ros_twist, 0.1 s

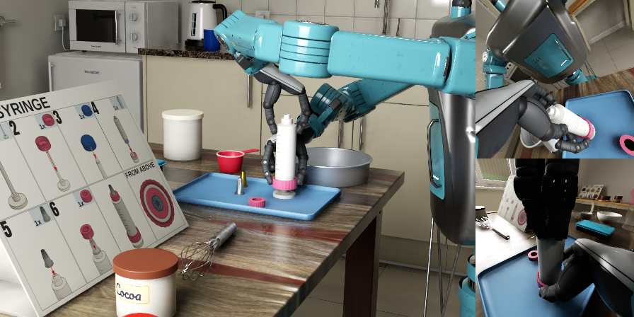R 469 37 40, -9 60 -79, 99 17 1, 30, tips 15 15 124, 15 75 125, 6 45 63. L 468 41 151, -1 -1 -100, 94 34 -1, 34, tips 15 -23 124, 21 -73 125, 4 -72 125. Base. Camera 332 1497 429, 16 -96 -23, -99 -16 1

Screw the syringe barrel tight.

right_twist: {linear: {x: 0.000, y: 0.000, z: 0.000}, angular: {x: 0.00, y: 0.00, z: 0.00}}
right_gripper: {position: 0.015}
right_thumb: {thumb_x: 0.000, thumb_y: 0.000, thumb_z: 0.000}
right_index: {index_x: 0.000, index_y: 0.000, index_z: 0.000}
right_middle: {middle_x: 0.000, middle_y: 0.000, middle_z: 0.000}
left_twist: {linear: {x: -0.003, y: -0.005, z: 0.001}, angular: {x: 0.00, y: 0.02, z: -0.30}}
left_gripper: {position: 0.020}
left_thumb: {thumb_x: 0.000, thumb_y: 0.070, thumb_z: 0.020}
left_index: {index_x: 0.003, index_y: -0.068, index_z: 0.012}
left_middle: {middle_x: -0.002, middle_y: -0.021, middle_z: 0.009}
cmd_vel: {linear: {x: 0.000, y: 0.000}, angular: {z: 0.00}}
